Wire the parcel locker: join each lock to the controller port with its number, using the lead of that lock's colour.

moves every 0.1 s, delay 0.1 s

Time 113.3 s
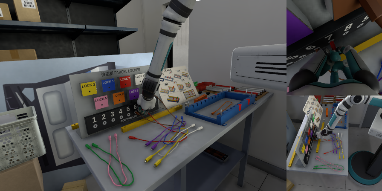C515 R493582456484575564566556450024t500516623i509509643m486480577r512485599l492509644e543448381

Ri500486504l502486502
R494494510t500512480i498486504l500486502
R494493511
R493493512503499502500
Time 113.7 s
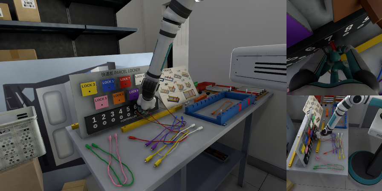C515 R493582457484575564566557450024t500516623i510509644m486480577r512485599l492509644e543448381

R492493512504499503500
R492494512
hold
R492493511502499502500
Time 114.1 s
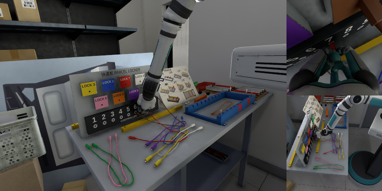C515 R493582457483574565565558451024t500516623i508512644m486480577r512485599l491511644e543449382

hold
R493493511
hold
R492493512503499502500
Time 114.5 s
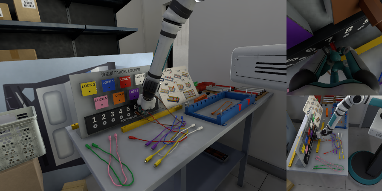C515 R493582457482574565565558452024t500516622i509512644m486480577r512485599l491512644e543449382

R491493514505499503500
R493493510503500502500
R497494505499501499500
R500496502498501499500
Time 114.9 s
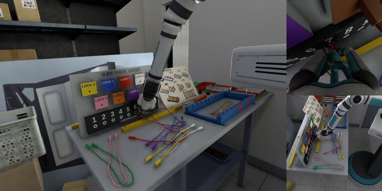C515 R493582458482573566565560453024t500516623i509513644m486480577r512485599l491513643e543449382

R502496500
R503497498
R504497497t500511483i497491500l504491500
R505499495i495488497l508488498
